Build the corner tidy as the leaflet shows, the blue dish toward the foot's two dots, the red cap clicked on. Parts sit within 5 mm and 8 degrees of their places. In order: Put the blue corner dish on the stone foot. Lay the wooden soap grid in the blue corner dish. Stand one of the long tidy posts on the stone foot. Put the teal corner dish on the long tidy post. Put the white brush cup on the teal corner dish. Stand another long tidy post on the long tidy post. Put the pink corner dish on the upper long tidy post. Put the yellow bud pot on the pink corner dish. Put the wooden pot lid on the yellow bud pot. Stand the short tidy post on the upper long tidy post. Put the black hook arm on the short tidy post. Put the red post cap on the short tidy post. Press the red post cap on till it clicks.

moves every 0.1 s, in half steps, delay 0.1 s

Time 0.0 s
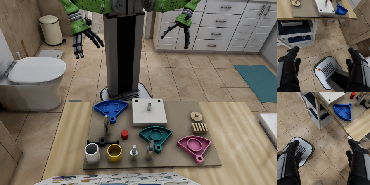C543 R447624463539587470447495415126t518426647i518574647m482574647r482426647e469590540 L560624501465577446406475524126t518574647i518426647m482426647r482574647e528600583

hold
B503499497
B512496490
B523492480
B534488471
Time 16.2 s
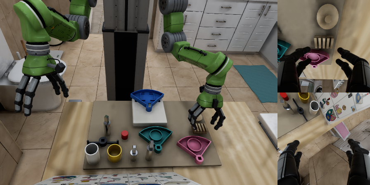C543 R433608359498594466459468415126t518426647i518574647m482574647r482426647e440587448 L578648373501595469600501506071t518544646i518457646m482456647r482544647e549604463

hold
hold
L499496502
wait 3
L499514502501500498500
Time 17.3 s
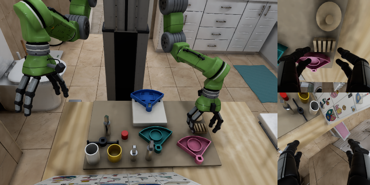C543 R433608359498594466459468415126t518426647i518574647m482574647r482426647e440587448 L578655373502595470600500506071t518544646i518457646m482456647r482544647e549605464

L501516503
L499506502
hold
hold
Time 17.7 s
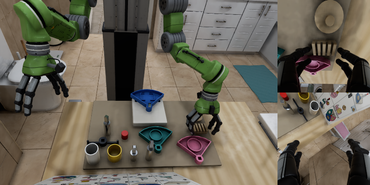C543 R433608359498594466459468415126t518426647i518574647m482574647r482426647e440587448 L578656373502595469600500506071t518544646i518457646m482456647r482544647e549605464

hold
L499504504
L499506504
Lm500499500
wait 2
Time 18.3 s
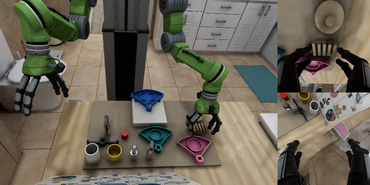C543 R433608359498594466459468415126t518426647i518574647m482574647r482426647e440587448 L578657373502595469600500506071t518544646i518457646m482456646r482544647e549605465

hold
Lt500497500i500503500m500503500r500497500
Lt500491500i500509500m500509500r500492500
Lt500488500i500512500m500512500r500488500
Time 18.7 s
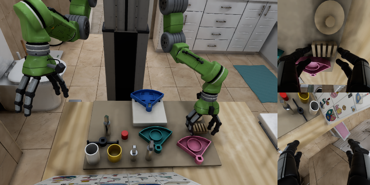C543 R433608359497594466459468415126t518426647i518574647m482574647r482426647e440587448 L578657373502595469600500506069t518543646i518458646m482457646r482543647e549605465

Lt500488500i500512500m500512500r500488500
Lt500496500i500503500m500503500r500497500
Lt500496499i500508499m500505499r500495499
Lt500490498i500517497m500511497r500489497
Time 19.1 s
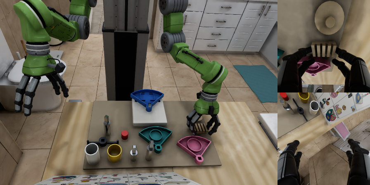C543 R433608359498594466459468415126t518426647i518574647m482574647r482426647e440587448 L578657373502595469600500506056t518536647i518463647m482467646r482532647e549605464

Lt500486497i500522495m500517496r500483496
L499496502
L498482499t500482496i500525494m500512497r500488497
L491466496r500494498
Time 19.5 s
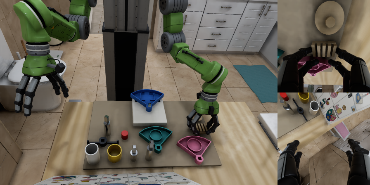C543 R433608359498594466459468415126t518426647i518574647m482574647r482426647e440587448 L578657373502595469600500506054t518535647i518465646m482482643r482517643e549605464

L465456488502500501500m500504499
L438452484505500503500m500501500r500499500
L420450496507500505500
L409448515507500505500
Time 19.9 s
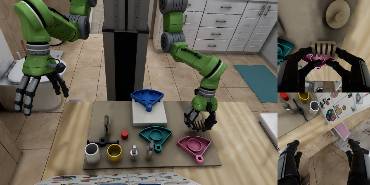C543 R433608359497594466459468415126t518426647i518574647m482574647r482426647e440587448 L569648371501596471600501507054t518535647i518465646m482487642r482513642e547604462

L405450532507500505500
L406454542507500505500
L409460551507500505500
L410466557507500505500
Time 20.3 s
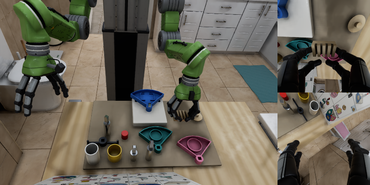C543 R433608359497594466459468415126t518426647i518574647m482574647r482426647e440587448 L548637378499597475600503507054t518535647i518465646m482487642r482513642e542604466

L414472562508500506500
L416480569508502506500
L421492576508502506500
L429506582508500506500
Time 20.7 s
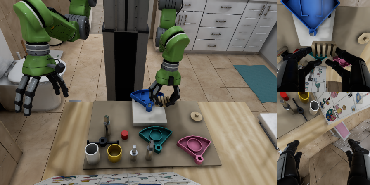C543 R433608359498594466459468415126t518426647i518574647m482574647r482426647e440587447 L530632392496598479600505507054t518535647i518465646m482487642r482513642e539604475

L448526583508500506500
L466544578507500505500
L486546559505500503500
L501538537505500503500
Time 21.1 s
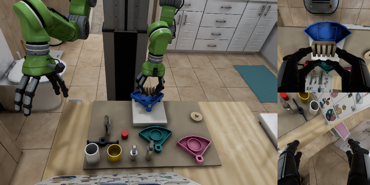C543 R433608359498594466459468415126t518426647i518574647m482574647r482426647e440587447 L520640409494599484599507508054t518535647i518465646m482487642r482513642e542605489

L505528521
L505518511
hold
hold
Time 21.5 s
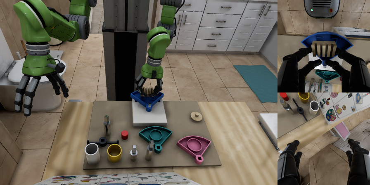C543 R433608359498594466459468415126t518426647i518574647m482574647r482426647e440587447 L521644412493599486599508508054t518535647i518465646m482487642r482513642e543605492

hold
L503508507
L504518508502502501500
L504518505
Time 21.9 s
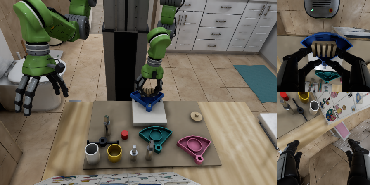C543 R433608359498594466459468415126t518426647i518574647m482574647r482426647e440587447 L521645412493599486599508508054t518535647i518465646m482487642r482513642e543605493

L503512502
L506506502
L506502502499500497500
L502502501500500490500
